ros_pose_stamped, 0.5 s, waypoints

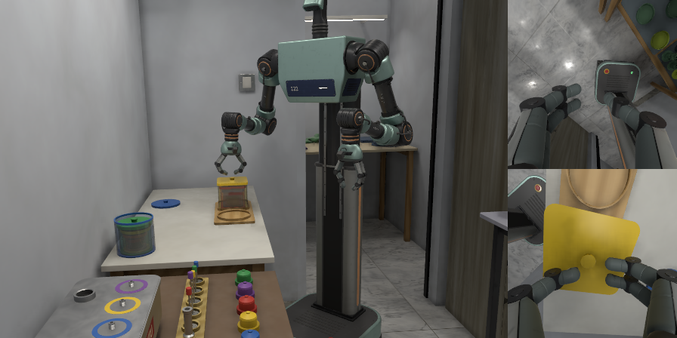R 287 -301 950, 5 -4 -100, 86 -51 6, 30, tips 0 -24 129, 12 23 130, -12 24 130. L 261 258 972, 0 0 -100, 0 -100 0, 31, tips 0 24 146, 12 -23 147, -12 -23 147. Base. Camera 1609 995 1323, -74 -65 -19, -66 75 -3
right_pose: {position: {x: 0.2866, y: -0.3007, z: 0.9501}, orientation: {x: 0.868, y: 0.495, z: 0.013, w: 0.029}}
right_gripper: {position: 0.0300}
right_thumb: {thumb_x: 0.0000, thumb_y: -0.0236, thumb_z: 0.1287}
right_index: {index_x: 0.0115, index_y: 0.0232, index_z: 0.1304}
right_middle: {middle_x: -0.0115, middle_y: 0.0236, middle_z: 0.1303}
left_pose: {position: {x: 0.2607, y: 0.2579, z: 0.9720}, orientation: {x: 1.000, y: 0.000, z: 0.000, w: 0.001}}
left_gripper: {position: 0.0306}
left_thumb: {thumb_x: 0.0000, thumb_y: 0.0245, thumb_z: 0.1457}
left_index: {index_x: 0.0115, index_y: -0.0232, index_z: 0.1466}
left_middle: {middle_x: -0.0115, middle_y: -0.0232, middle_z: 0.1466}
base: {forward: 0.0000, left: 0.0000, turn_left: 0.000}

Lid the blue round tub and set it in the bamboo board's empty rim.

right_pose: {position: {x: 0.3524, y: -0.4412, z: 0.9481}, orientation: {x: 0.870, y: 0.493, z: 0.000, w: -0.002}}
right_gripper: {position: 0.0316}
right_thumb: {thumb_x: 0.0000, thumb_y: -0.0244, thumb_z: 0.1288}
right_index: {index_x: 0.0115, index_y: 0.0231, index_z: 0.1300}
right_middle: {middle_x: -0.0115, middle_y: 0.0238, middle_z: 0.1301}
left_pose: {position: {x: 0.2615, y: 0.2565, z: 0.9721}, orientation: {x: 1.000, y: 0.000, z: 0.000, w: 0.000}}
left_gripper: {position: 0.0308}
left_thumb: {thumb_x: 0.0000, thumb_y: 0.0252, thumb_z: 0.1462}
left_index: {index_x: 0.0115, index_y: -0.0232, index_z: 0.1470}
left_middle: {middle_x: -0.0115, middle_y: -0.0232, middle_z: 0.1470}
base: {forward: 0.0001, left: 0.0000, turn_left: 0.000}
